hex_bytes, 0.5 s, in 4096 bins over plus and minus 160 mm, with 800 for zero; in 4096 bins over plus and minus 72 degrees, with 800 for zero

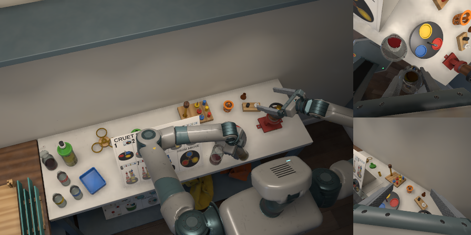R 495 1386 892, -62 57 54, 66 0 75, 128. L 368 1544 687, 36 93 7, 39 -21 89, 56. Base. Camera 1678, 4 87 49, 100 -4 0

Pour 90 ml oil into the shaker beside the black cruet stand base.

8008008008008008000007CB81D78974862F7D3A56800800800
